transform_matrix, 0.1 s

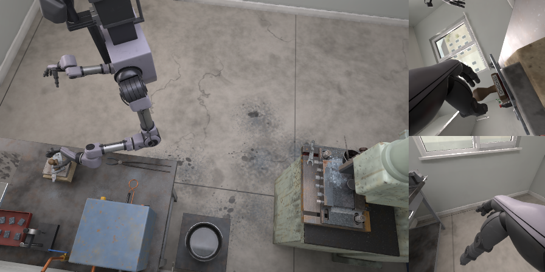R 498 -313 978, 55 28 -79, 44 -90 -2, 96, tips 15 -12 123, 26 105 124, 5 106 125, -16 106 122, -40 102 103. L 571 239 1021, 99 12 -12, -14 97 -17, 51, tips 15 -14 124, 23 -80 125, 5 -80 126, -14 -80 122, -35 -81 110. Base. Camera 24 951 2459, -17 -35 -92, -93 38 2
right matrix: 0.713 0.435 0.550 0.498 0.331 -0.900 0.283 -0.313 0.618 -0.020 -0.786 0.978; gripper: 0.096; thumb: 0.015 -0.012 0.123; index: 0.026 0.105 0.124; middle: 0.005 0.106 0.125; ring: -0.016 0.106 0.122; little: -0.040 0.102 0.103
left matrix: -0.095 -0.142 0.985 0.571 -0.189 0.974 0.122 0.239 -0.977 -0.175 -0.120 1.021; gripper: 0.051; thumb: 0.015 -0.014 0.124; index: 0.023 -0.080 0.125; middle: 0.005 -0.080 0.126; ring: -0.014 -0.080 0.122; little: -0.035 -0.081 0.110
base: 0.000 0.000 0.000

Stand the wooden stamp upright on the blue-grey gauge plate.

right matrix: 0.713 0.435 0.549 0.498 0.331 -0.900 0.283 -0.313 0.618 -0.020 -0.786 0.978
left matrix: -0.095 -0.142 0.985 0.541 -0.189 0.974 0.122 0.236 -0.977 -0.174 -0.120 1.029; gripper: 0.057; thumb: 0.015 -0.010 0.124; index: 0.023 -0.084 0.125; middle: 0.005 -0.084 0.126; ring: -0.014 -0.084 0.122; little: -0.036 -0.084 0.110
